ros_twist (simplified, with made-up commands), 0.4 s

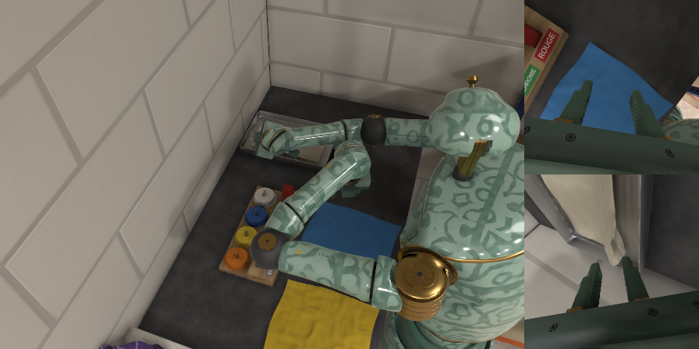R 735 -132 868, 62 -42 -67, -17 75 -63, 28. L 381 -21 937, 13 -23 -96, -85 -53 1, 50. Base. Camera 89 749 1987, 38 -52 -77, -84 -54 -5

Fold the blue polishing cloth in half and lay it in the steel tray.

right_twist: {linear: {x: -0.029, y: 0.014, z: 0.052}, angular: {x: 0.32, y: 0.07, z: -0.01}}
right_gripper: {position: 0.036}
left_twist: {linear: {x: 0.000, y: 0.000, z: 0.000}, angular: {x: 0.00, y: 0.00, z: 0.00}}
left_gripper: {position: 0.050}
cmd_vel: {linear: {x: 0.000, y: 0.000}, angular: {z: 0.000}}
